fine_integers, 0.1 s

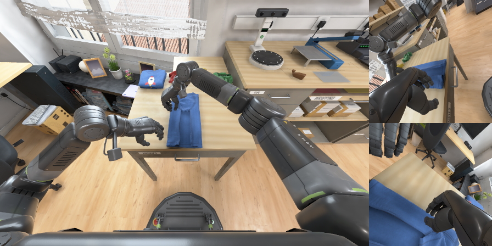R 560 63 843, 2 -15 -99, 5 99 -15, 9, tips 15 35 124, 21 58 126, 4 59 125, -12 59 122, -27 61 110. L 353 125 882, 4 -9 -100, -54 84 -10, 36, tips 15 -22 124, 21 -73 125, 4 -72 125, -13 -73 122, -28 -75 109. Base. Head 0 49. Camera 111 2 1325, 59 0 -80, 0 -100 0
55984,6342,84307,798,31065,-2345,878,1530,3481,12423,2093,5842,12551,391,5877,12522,-1235,5924,12176,-2722,6109,10959,35276,12508,88214,-8737,29948,-1505,3574,1471,-2181,12421,2111,-7287,12514,432,-7224,12508,-1271,-7254,12167,-2776,-7460,10919,0,0,0,8,8496

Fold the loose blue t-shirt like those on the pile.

55416,4992,85272,2687,31132,-1397,1256,1531,3229,12423,2093,6136,12551,391,6124,12524,-1235,6171,12178,-2725,6402,10959,35707,12435,88028,-9839,29523,-1791,3535,1468,-2259,12421,2108,-7300,12512,434,-7167,12506,-1268,-7197,12166,-2761,-7436,10918,1,-1,2,16,8497
